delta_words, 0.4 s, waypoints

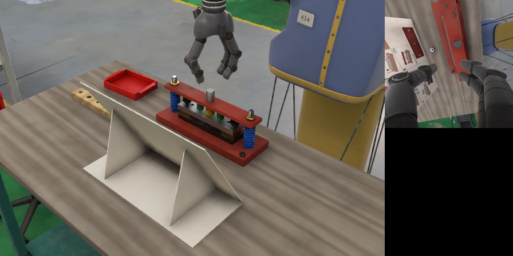R 49 556 1045, 0 100 0, 87 0 49, 51, tips 0 -39 176, 15 35 178, -15 35 178. Camera 1651, -1 58 82, 100 1 0

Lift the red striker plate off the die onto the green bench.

R left 11 down 40 away 57 tipaway 1 ccw 18 open 3t500499500i500503500m500503500
